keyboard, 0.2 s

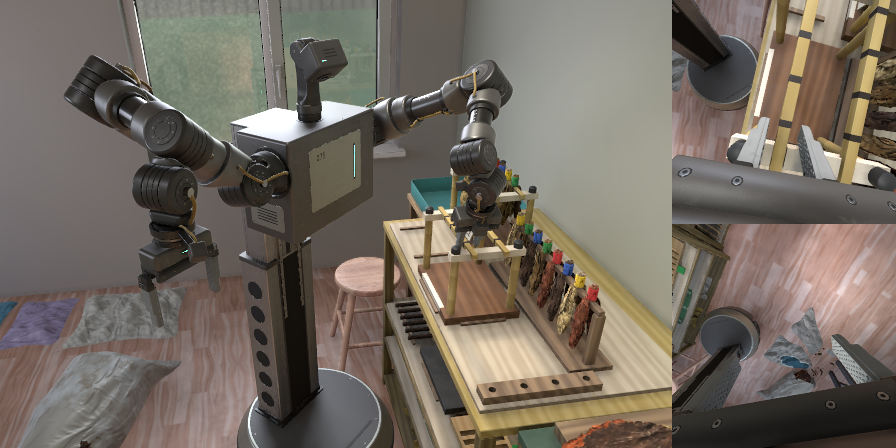R -269 527 751, 0 100 0, -61 0 -79, 110. L 324 695 1224, -6 93 37, 99 0 14, 36. Camera 931, -1 46 89, 100 3 0

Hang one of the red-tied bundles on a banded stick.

L> r4
